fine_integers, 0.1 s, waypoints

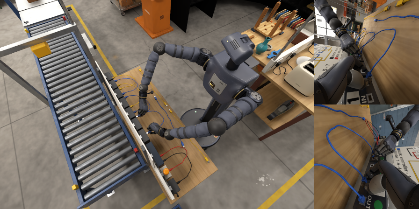R 656 -202 91, 65 4 -76, -2 100 3, 3, tips 15 34 125, 16 60 127, 7 45 64, -10 43 57, -21 41 52. L 657 -33 92, 55 -20 -81, 20 97 -10, 3, tips 15 -35 125, 15 -62 126, 6 -45 64, -10 -42 57, -22 -42 52. Base. Camera 807 352 1227, -24 -43 -87, -85 52 -2
65646,-20237,9118,-138,24287,517,331,1539,3414,12470,1578,6018,12696,685,4471,6409,-1019,4282,5714,-2145,4116,5180,65724,-3287,9165,2194,25204,-2055,319,1510,-3511,12455,1520,-6152,12636,649,-4507,6361,-998,-4228,5715,-2216,-4173,5175,0,0,0

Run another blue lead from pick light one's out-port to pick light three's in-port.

66214,-20285,9303,-132,24227,487,0,1639,4514,12172,1729,4937,12382,677,4473,6402,-1062,4244,5677,-2099,4037,5254,66344,-3231,9261,1796,25359,-2017,0,1582,-4514,12156,1682,-5133,12370,630,-4522,6287,-1036,-4262,5687,-2151,-4142,5115,-23,1,-1
